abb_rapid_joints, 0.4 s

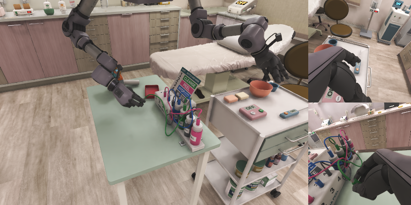R joints -37 30 113 68 -25 13, 306 -267 119, 16 74 -65, 97 -24 -4, 8, tips 14 33 124, 21 56 126, 5 56 125, -12 42 56, -28 40 51. L joints 34 -11 74 137 79 -60, 695 177 262, 70 -7 -71, 15 -96 25, 96, tips 15 12 123, 26 -105 124, 5 -106 125, -16 -106 122, -40 -102 103. Torso joints 584. Base. Camera 947 -662 623, -67 49 -57, 59 81 0
T_ROB_R: MoveAbsJ [-36.6,30.3,113.5,68.1,-25.3,13.0], vmax, fine, tool0;
T_ROB_R: g_MoveTo 7.6;
T_ROB_R: Set_thumb [14.1,33.3,124.2];
T_ROB_R: Set_index [21.2,56.0,125.6];
T_ROB_R: Set_middle [5.0,55.9,125.3];
T_ROB_R: Set_ring [-11.7,41.9,55.8];
T_ROB_R: Set_little [-27.7,39.8,51.3];
T_ROB_L: MoveAbsJ [33.9,-10.5,74.0,137.1,78.7,-60.2], vmax, fine, tool0;
T_ROB_L: g_MoveTo 96.0;
T_ROB_L: Set_thumb [15.0,12.0,123.1];
T_ROB_L: Set_index [25.9,-105.4,124.4];
T_ROB_L: Set_middle [5.0,-106.2,125.3];
T_ROB_L: Set_ring [-16.1,-106.4,121.7];
T_ROB_L: Set_little [-39.7,-102.0,103.2];
Set_torso [583.8];
Set_base [0.0,0.0,0.0];

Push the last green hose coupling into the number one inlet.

T_ROB_R: MoveAbsJ [-35.5,23.9,103.0,120.1,-36.3,-30.6], vmax, fine, tool0;
T_ROB_R: g_MoveTo 0.0;
T_ROB_R: Set_thumb [19.6,71.9,104.1];
T_ROB_R: Set_index [19.2,34.6,115.5];
T_ROB_R: Set_middle [5.0,37.5,115.0];
T_ROB_R: Set_ring [-11.6,41.9,55.7];
T_ROB_R: Set_little [-27.3,39.5,52.0];
Set_base [0.0,-0.1,0.0];
